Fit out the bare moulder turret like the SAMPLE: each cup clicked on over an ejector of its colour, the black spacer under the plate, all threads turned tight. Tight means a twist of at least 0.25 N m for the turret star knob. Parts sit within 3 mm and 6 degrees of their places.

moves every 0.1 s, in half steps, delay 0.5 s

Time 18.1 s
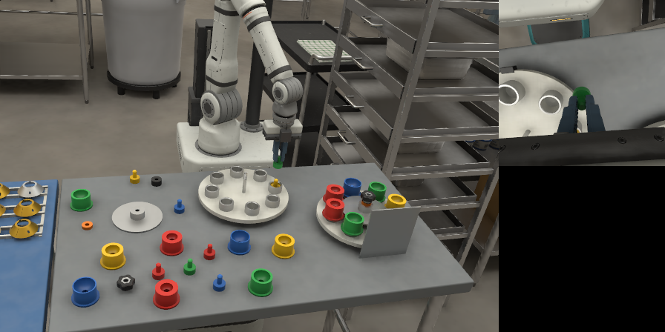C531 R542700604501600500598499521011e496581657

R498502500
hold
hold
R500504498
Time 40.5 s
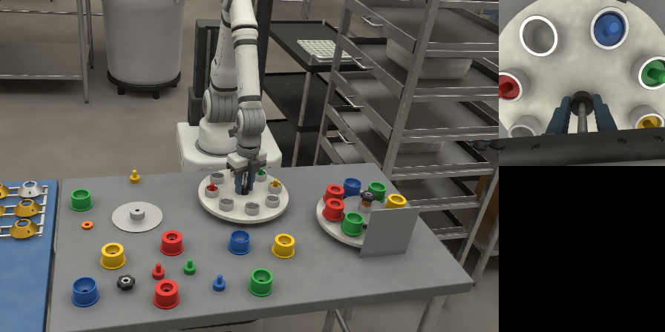C531 R518713576500600500581500559031e502584635

R500498500
R500496500
R500494500
R500488500
R500470500
R500452500
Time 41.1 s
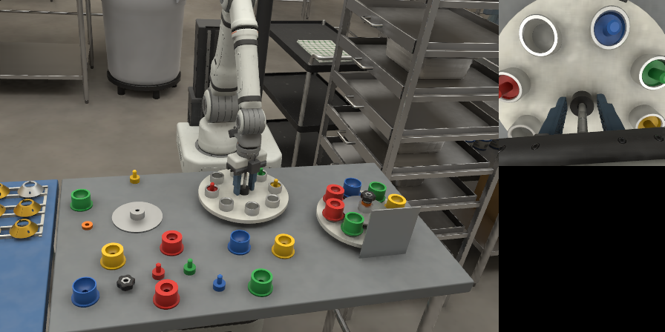C531 R518714576500600500581500559051e502584635

R500430500
R498420498
R493428487
R487448469
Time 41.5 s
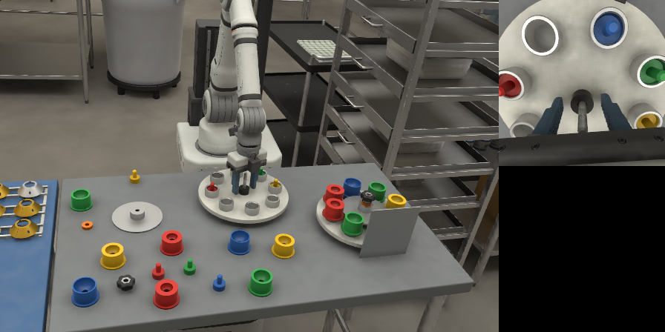C531 R518711576500600500581500559054e501584637

R476472436
R464488408
R456502390
R454508385
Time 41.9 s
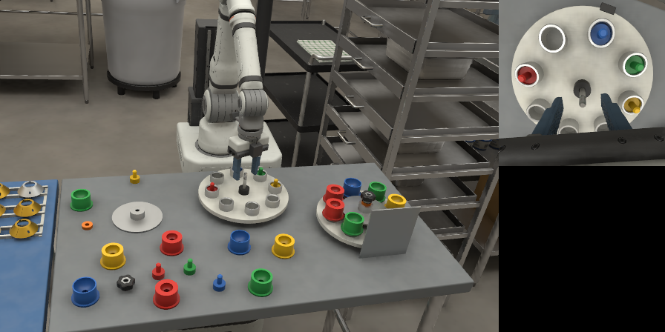C531 R518696576500600500581500559054e498582647

R454512387
R454514387
R454518387
R454522387
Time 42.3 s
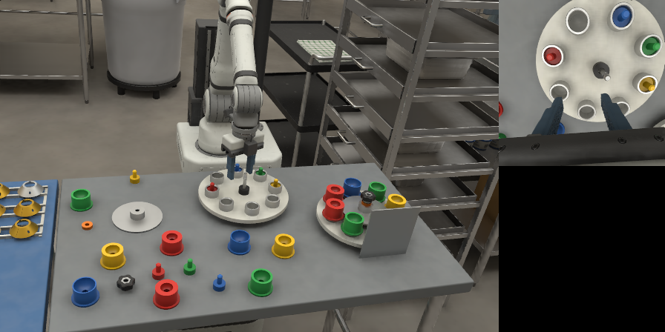C531 R511693559500600500581499559054e499584636

R456524388
R456526388
R456530390
R456534392
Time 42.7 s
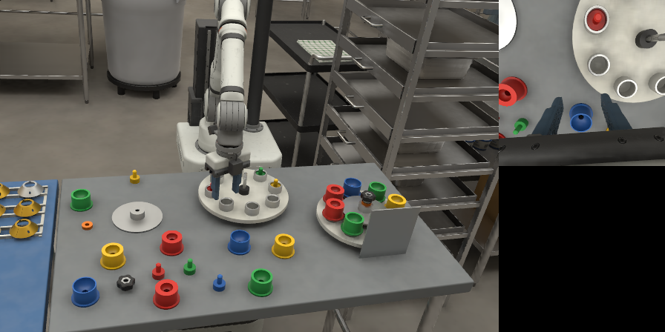C531 R503695539500600501581499559054e498588622

R461536402
R467538417
R479534444
R487528467
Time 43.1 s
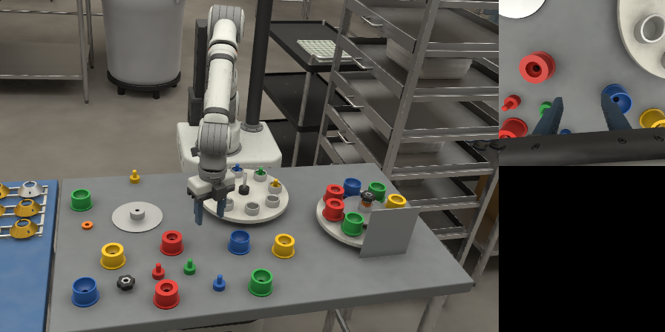C531 R493700514500600501581499559054e494601598

R495516488
hold
hold
hold
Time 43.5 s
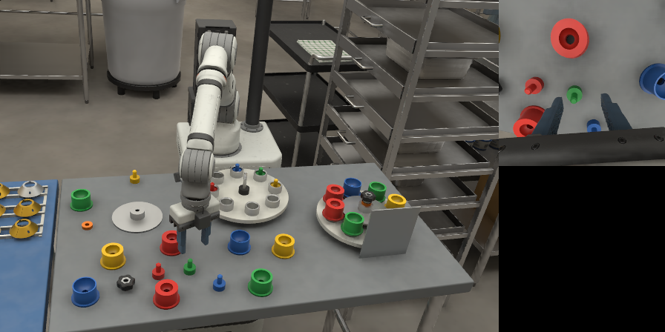C531 R487707499500600501581499559054e491611586

hold
R500514498500500500460
R500526498500500500460
R502532498500500500460
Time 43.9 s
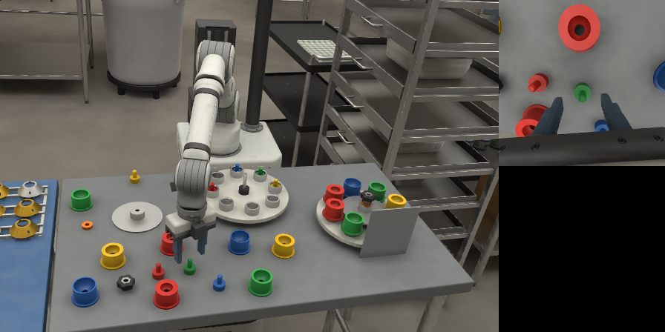C531 R486710496500600500581500559054e491615582

R502526500
R500516502500500500460
R500506502500500500465
hold
R500498500
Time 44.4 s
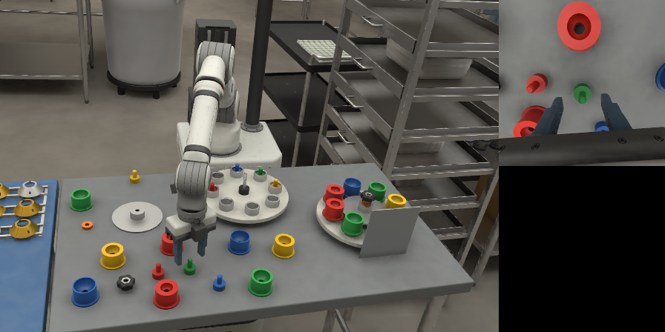C531 R486713496500600500581500559048e491617580

hold
R500496502
R503484508
R506470519
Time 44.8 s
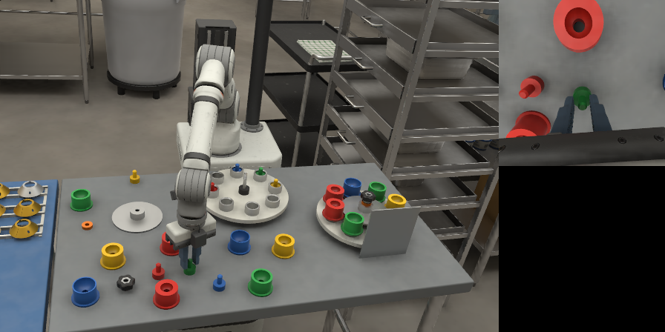C531 R486716496500600500581500559013e491618580

R514460545
R524456572
R530458591
R531462597
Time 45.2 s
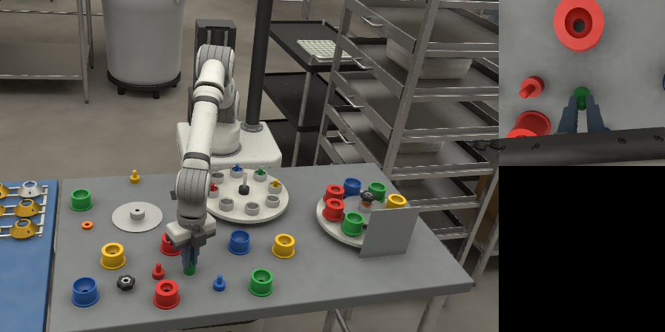C531 R486716496500600500581500559011e491617581

R533470599
R533472599
R533476599
R533478601
